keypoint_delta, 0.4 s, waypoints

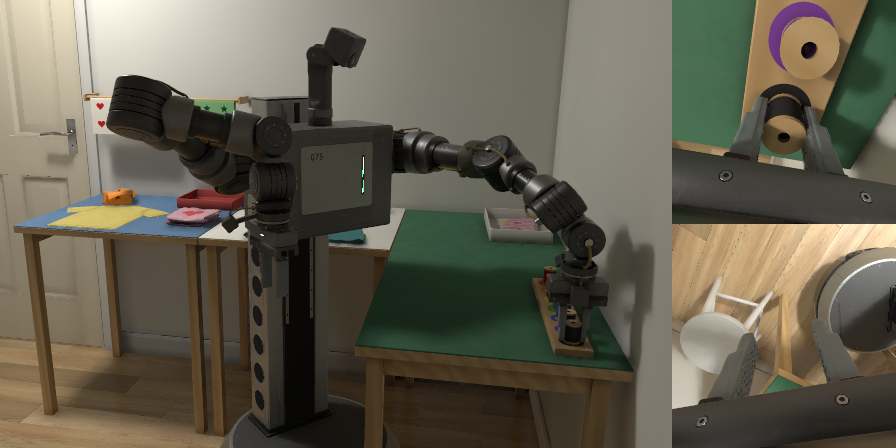R -117 425 1164, 0 100 0, -56 0 83, 51. L 491 539 1203, 0 100 0, 98 0 -19, 31. Base. Camera 1332, 0 25 97, 100 -1 0

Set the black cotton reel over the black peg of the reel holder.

R500500500 L501493500519501497479501505 B500500500
